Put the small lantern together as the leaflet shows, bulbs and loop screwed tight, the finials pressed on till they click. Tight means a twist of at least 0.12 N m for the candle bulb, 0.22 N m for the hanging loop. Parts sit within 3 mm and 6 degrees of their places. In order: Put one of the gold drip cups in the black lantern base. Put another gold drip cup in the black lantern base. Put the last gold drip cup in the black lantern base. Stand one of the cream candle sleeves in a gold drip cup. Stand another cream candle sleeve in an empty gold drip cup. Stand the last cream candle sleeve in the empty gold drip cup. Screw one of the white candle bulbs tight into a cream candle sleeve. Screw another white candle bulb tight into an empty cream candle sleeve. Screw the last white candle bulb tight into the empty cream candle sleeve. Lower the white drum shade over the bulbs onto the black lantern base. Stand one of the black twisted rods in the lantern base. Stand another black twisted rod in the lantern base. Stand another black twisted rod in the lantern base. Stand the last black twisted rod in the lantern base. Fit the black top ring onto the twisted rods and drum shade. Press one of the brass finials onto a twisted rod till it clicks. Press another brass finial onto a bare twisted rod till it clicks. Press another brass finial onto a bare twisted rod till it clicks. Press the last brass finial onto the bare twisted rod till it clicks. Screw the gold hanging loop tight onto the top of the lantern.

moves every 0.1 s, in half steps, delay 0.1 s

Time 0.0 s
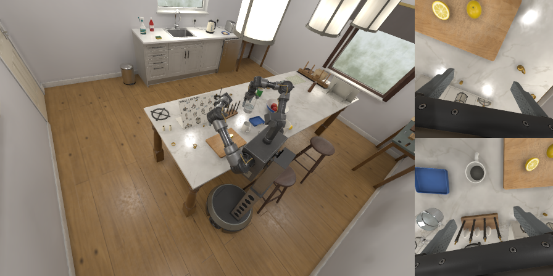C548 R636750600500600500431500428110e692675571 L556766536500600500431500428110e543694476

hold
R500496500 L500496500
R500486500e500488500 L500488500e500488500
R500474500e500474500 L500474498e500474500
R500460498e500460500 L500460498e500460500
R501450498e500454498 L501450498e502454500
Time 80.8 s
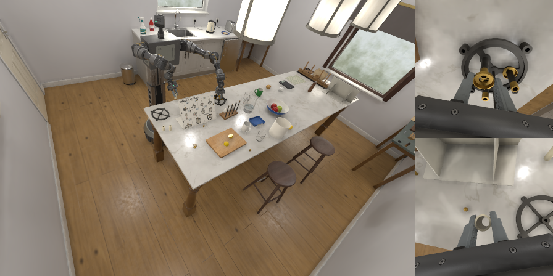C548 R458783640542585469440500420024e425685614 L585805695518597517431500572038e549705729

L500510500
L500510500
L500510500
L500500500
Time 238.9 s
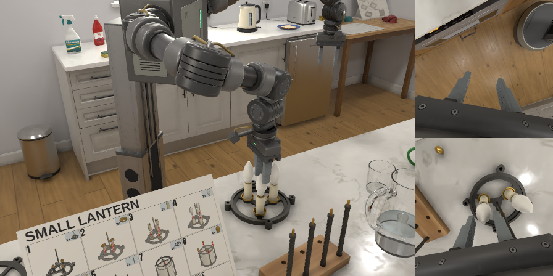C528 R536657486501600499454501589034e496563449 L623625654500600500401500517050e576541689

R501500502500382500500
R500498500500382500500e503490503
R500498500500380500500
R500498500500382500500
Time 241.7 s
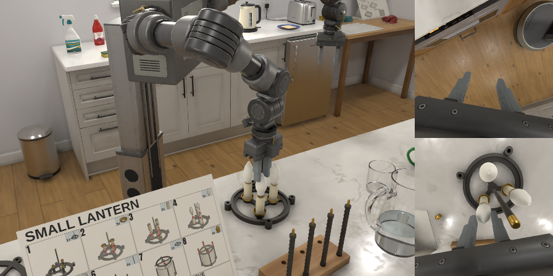C528 R536657486500600499574501567021e502548454 L623625654500600500401500517050e576541689

R501500502500586500500e477556479
R500500500500612500500
R500500500500618500500
R501500502500620500500
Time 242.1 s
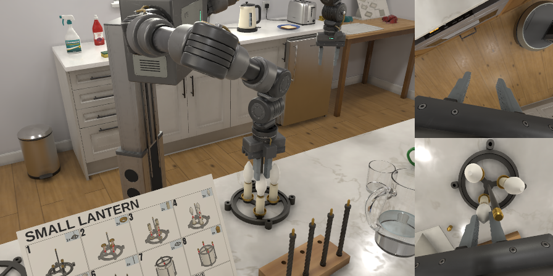C528 R536657486499600499596501527020e499555451 L623626653500600500401500517050e576541689

R501500502500620500500
R501500502499618498500e494508496
R501500502499616498500
R501500502500616500500
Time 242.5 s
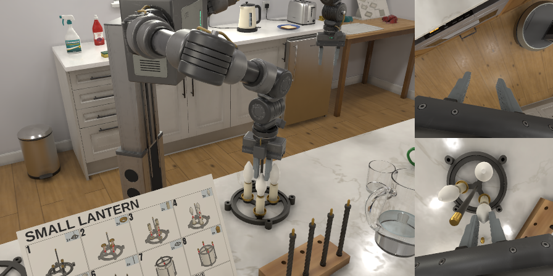C528 R536657486499600500586501449020e498557450 L623625654500600500401500517050e576541689

R501502502500618500500
R501502502500618500500e494508496
R501502502500618500500
R501502502500618500500
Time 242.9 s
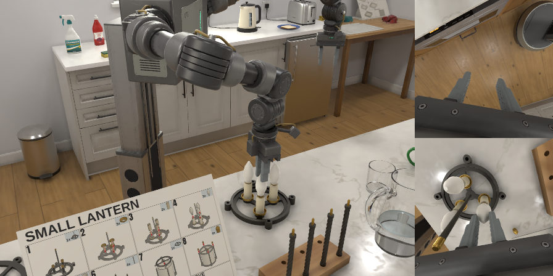C528 R536657486499600501525501403020e497559449 L623625654500600500401500517050e576541689

R501502502500618500500
R501502502500618500500e500498500 Le500500500
R501502502500618500500
R501502502500618500500
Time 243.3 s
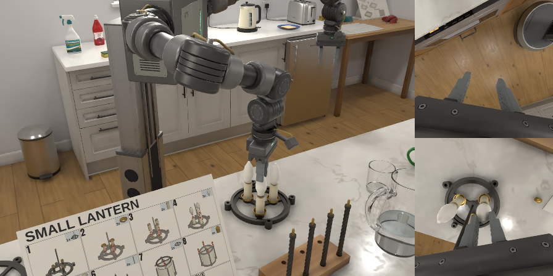C528 R536657486500600501447501415020e496561449 L623625654500600500401500517050e576541689

R501502502500618500500
R501502502500616500500e500506500 Le500500500
R501502502500616500500
R501502502500618500500
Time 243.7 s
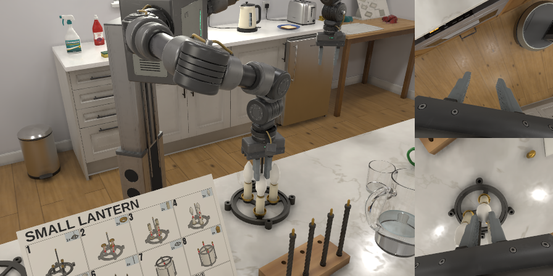C528 R536657486501600500402501478020e495562449 L623625654500600500401500517050e576541689

R501502502500618500500
R501502502501618502500e503506501
R501502502500616500500
R501502502500616500500
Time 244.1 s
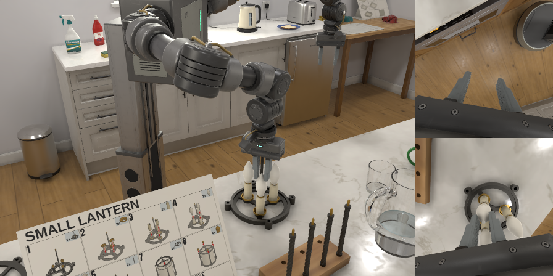C528 R536657486501600500416501555020e495563449 L623625654500600500401500517050e576541689

R501502502500618500500
R501502502500618500500e500506500
R500502500500618500500
R500502500500618500500
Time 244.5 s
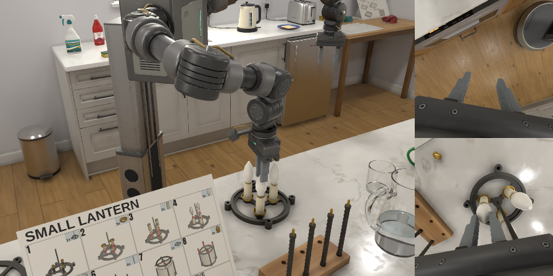C528 R536657486500600499480501598020e495565449 L623625654500600500401500517050e576540689

R500502500500610500500
R500502500500572500500e503502501
R500502500500532500500
hold
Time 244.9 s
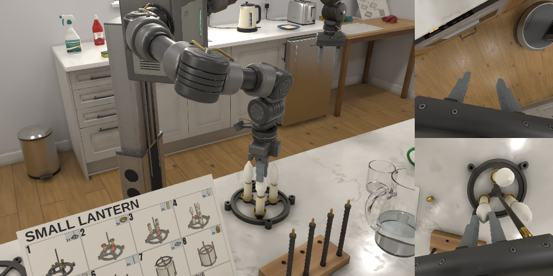C528 R536657486499600499548501588020e495566449 L623625654500600500401500517050e576540689

hold
hold
R500502500500498500514
R500502500500490500500
R500502500500454500500
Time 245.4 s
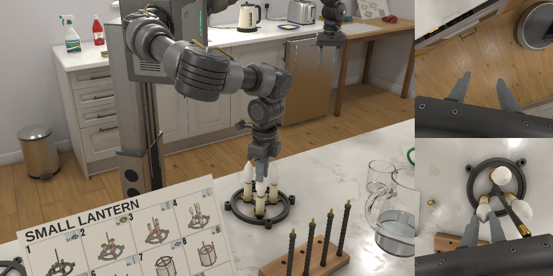C528 R536657486499600499551501586020e495566449 L623625654500600500401500517050e576541689

R500502500500412500500
R501500502502388499500
R501498502502382499500e500486500
R500498500500382500500
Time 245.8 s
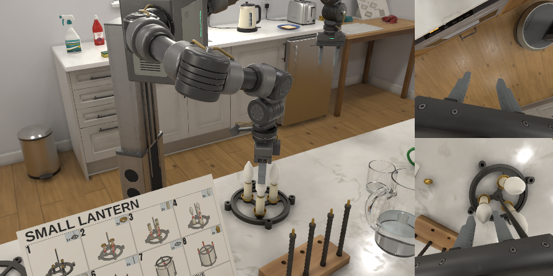C528 R536657486500600499505501600034e495566449 L623626654500600500401500517050e576541689

R500498500499384498500
R500500500500382500500
R499500498500384500500
R499500498500384500500e504490499
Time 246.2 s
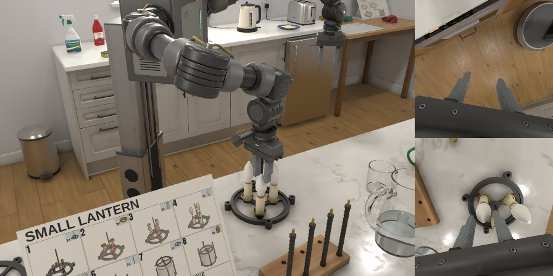C528 R536657487501600500432501573034e495564449 L623626654500600500401500517050e576541689

R500500500500384500500
R501498502500384500500
R499498503500382500500
R498500501502382499500e500488500
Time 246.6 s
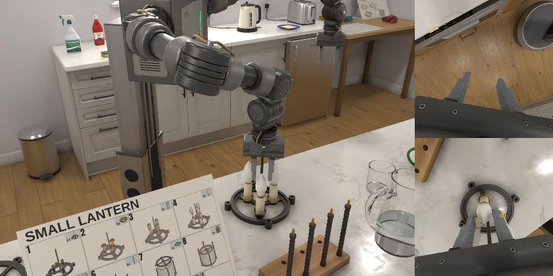C528 R536657486500600500400500503034e496562449 L623625654500600500401500517050e576541689

R499500498502382499500
R499500498500382500500
R500498500500384500500
R500500500500384500500e505490502
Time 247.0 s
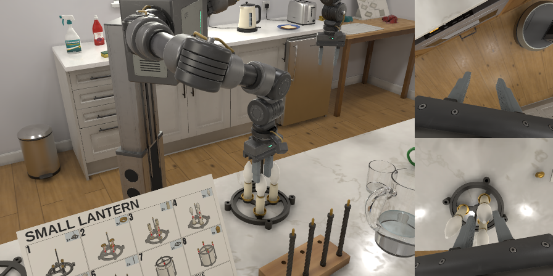C528 R536657486500600501429501430034e496560449 L623625654500600500401500517050e576541689

R500500500502384499500
R498500501502384499500
R498500501502384499500e503492503
R500498500499382498500
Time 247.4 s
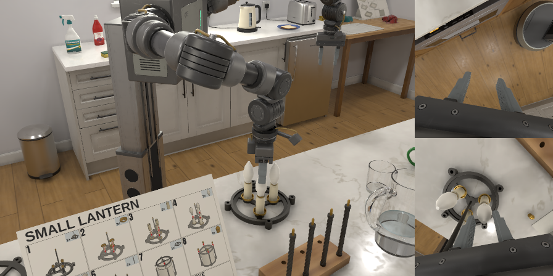C528 R536657486499600501499501400034e497559449 L623626654500600500401500517050e576541689

R500498500499382498500
R501498502500382500500e508488505
R500500500500382500500
R500500500500384500500
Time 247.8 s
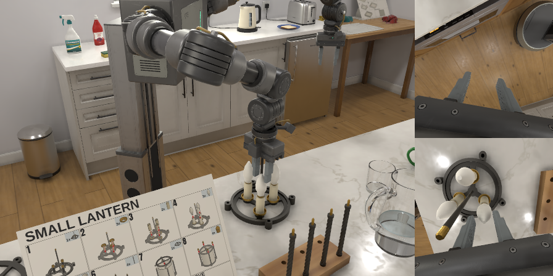C528 R535657487499600500571501430034e498557450 L623625654500600500401500517050e576541689

R499500498500382500500e506488504
R499500498500382500500
R500500500500388500500
R498500501500412500500
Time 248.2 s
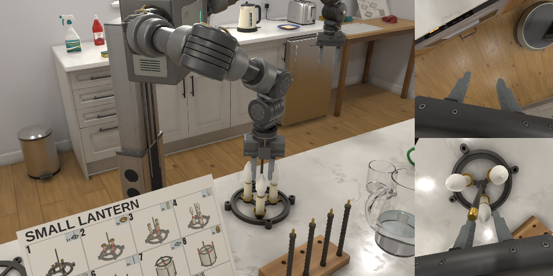C528 R536657486499600500600501502034e499555451 L623625654500600500401500517050e576541689

R500498500500438500500
R500498500500454500500
R500500500500458500500e503494503
R499502503501460502500e515474511
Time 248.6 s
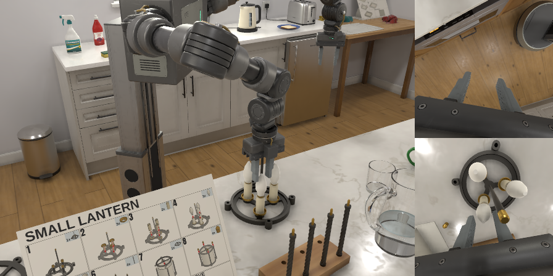C528 R536657486500600499587501550034e499554451 L623626654500600500401500517050e576541689

R501500502501466502480e526450522
R502498499
R500498500500510500500e497496499
R499500503501556497500e474544478
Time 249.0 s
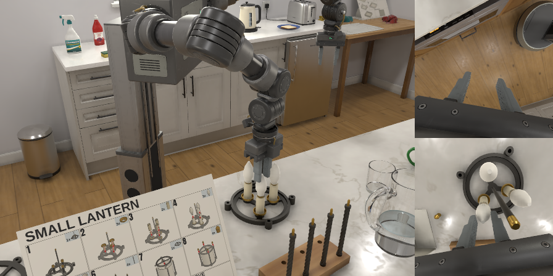C528 R536657486499600499574502568021e503548454 L623625654500600500401500517050e576541689

R499500503501594497500e471554475
R499500503502614499493
R501500502500616500504
R501500502500614500500
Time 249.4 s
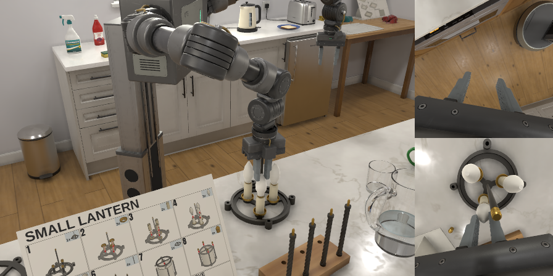C528 R536657486499600500597501523020e499555451 L623625653500600500401500517050e576540689

R501500502500614500500
R501500502500614500500e494510496
R501500502500614500500
R501500502500614500500
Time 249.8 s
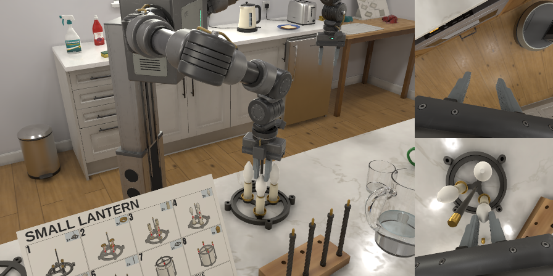C528 R535657486499600500585501448020e498558450 L623626654500600500401500517050e576541689

R501500502500614500500e494504496
R501500502500614500500
R501500502500612500500
R501500502500614500500
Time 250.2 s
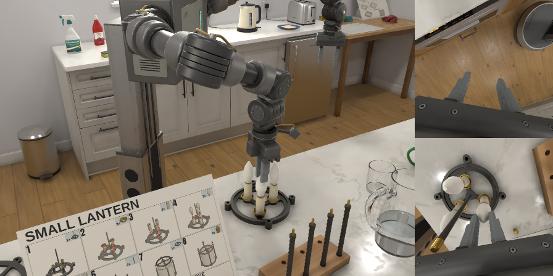C528 R535657486499600501524501403020e497559449 L623625654500600500401500517050e576541689

R501500502500614500500
R501500502500614500500e500502500 Le500500500
R503500501500614500500
R503500501498614501500e503498501 Le500500500
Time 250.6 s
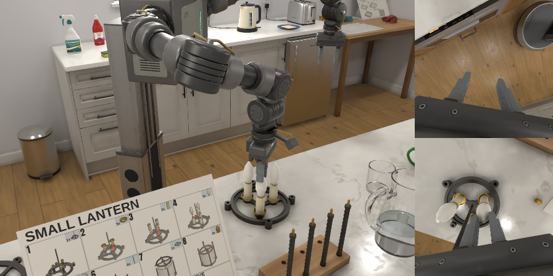C528 R535657486500600501450501413020e496561449 L623625654500600500401500517050e576541689

R503500501498614501500
R503500501500612500500
R502500499500612500500e497504497
R500500500500614500500
